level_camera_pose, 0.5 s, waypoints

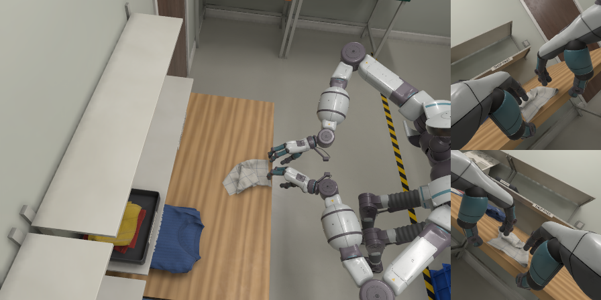R 354 1371 937, -56 82 -10, -81 -57 -13, 61, tips 21 17 153, 30 99 154, 6 99 155. L 341 1370 821, -50 83 24, 76 56 -34, 59, tips 21 -19 153, 30 -97 155, 6 -98 155. Base. Camera 2194, 5 81 58, 100 -7 0
R588843484444582490419443487061t500500500i500500500m500500500 L585843455450583524576556466059t500500500i500500500m500500500 B500500500

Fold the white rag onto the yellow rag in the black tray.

R588844485443581489420442484061i500499500 L586844455447582522575558468060t500501500i500499500
